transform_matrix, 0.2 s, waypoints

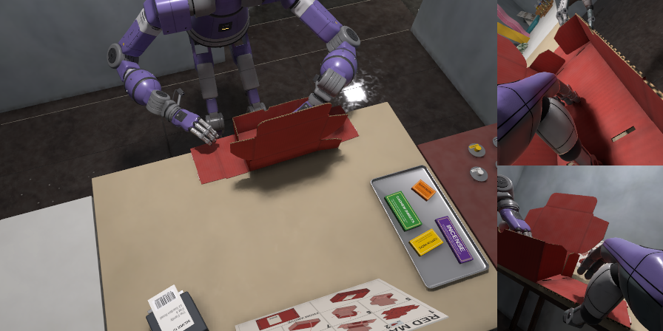R 470 -162 825, 49 58 -65, 66 24 71, 60, tips 15 10 124, 21 84 125, 4 84 125, -13 84 121. L 543 126 815, 18 0 -98, -13 99 -2, 96, tips 16 11 122, 21 -101 126, 4 -106 125, -13 -107 122. Base. Camera 1242 -225 1889, -50 12 -86, 27 96 -2
right matrix: -0.565 0.660 0.495 0.470 0.782 0.237 0.577 -0.162 0.263 0.713 -0.650 0.825; gripper: 0.060; thumb: 0.015 0.010 0.124; index: 0.021 0.084 0.125; middle: 0.004 0.084 0.125; ring: -0.013 0.084 0.121
left matrix: -0.975 -0.126 0.184 0.543 -0.127 0.992 0.004 0.126 -0.183 -0.019 -0.983 0.815; gripper: 0.096; thumb: 0.016 0.011 0.122; index: 0.021 -0.101 0.126; middle: 0.004 -0.106 0.125; ring: -0.013 -0.107 0.122
base: 0.000 0.000 0.000

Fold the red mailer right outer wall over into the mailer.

right matrix: -0.585 0.555 0.591 0.468 0.803 0.295 0.517 -0.159 0.112 0.778 -0.618 0.819; thumb: 0.015 0.009 0.124; middle: 0.004 0.085 0.125
left matrix: -0.978 -0.122 0.170 0.541 -0.120 0.992 0.024 0.127 -0.172 0.003 -0.985 0.803; gripper: 0.085; thumb: 0.019 0.009 0.123; index: 0.024 -0.093 0.128; middle: 0.005 -0.107 0.125
